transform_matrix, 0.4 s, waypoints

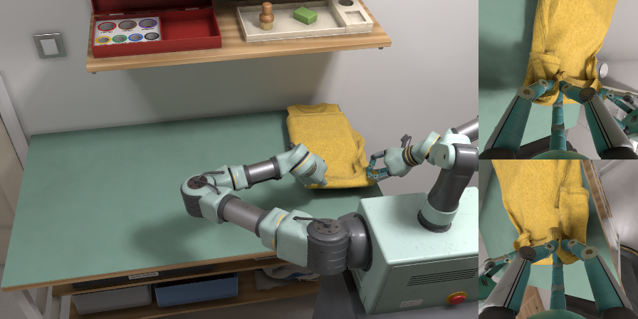R 459 -79 878, 44 44 -78, -68 -40 -61, 2, tips 0 -7 147, 9 7 148, -9 4 148. L 460 92 880, 43 -46 -77, 63 -46 63, 1, tips 0 7 148, 9 -6 148, -7 -5 149. Base. Camera -551 503 1993, 70 -11 -70, -14 -99 1
right matrix: 0.584 -0.681 0.442 0.459 -0.802 -0.401 0.443 -0.079 -0.124 -0.614 -0.780 0.878; gripper: 0.002; thumb: 0.000 -0.007 0.147; index: 0.009 0.007 0.148; middle: -0.009 0.004 0.148
left matrix: 0.650 0.625 0.433 0.460 0.755 -0.463 -0.465 0.092 -0.090 0.628 -0.773 0.880; gripper: 0.001; thumb: 0.000 0.007 0.148; index: 0.009 -0.006 0.148; middle: -0.007 -0.005 0.149
base: 0.000 0.000 0.000

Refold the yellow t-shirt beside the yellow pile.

right matrix: 0.588 -0.693 0.417 0.450 -0.797 -0.409 0.444 -0.079 -0.137 -0.594 -0.793 0.835; gripper: 0.035; thumb: 0.000 0.020 0.129; index: -0.025 -0.014 0.118; middle: 0.024 -0.014 0.119
left matrix: 0.657 0.634 0.409 0.450 0.747 -0.475 -0.465 0.092 -0.101 0.611 -0.785 0.836; gripper: 0.039; thumb: 0.000 -0.022 0.128; index: -0.024 0.014 0.119; middle: 0.028 0.016 0.117
